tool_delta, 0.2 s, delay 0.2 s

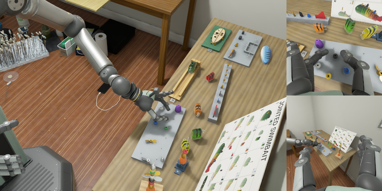R -309 661 417, 93 7 36, 37 -16 -92, 126, tips 0 -75 145, 23 74 147, 0 74 147, -23 74 147. L 125 1020 807, 81 57 -12, -21 10 -97, 31, tips 0 26 145, 23 -98 133, 0 -23 146, -23 -102 129. Base. Camera 1075, 2 75 66, 100 -3 0

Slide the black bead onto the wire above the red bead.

R500500500 L479504516500500500499t500500500i500495495m500500500r500500501 B500500500
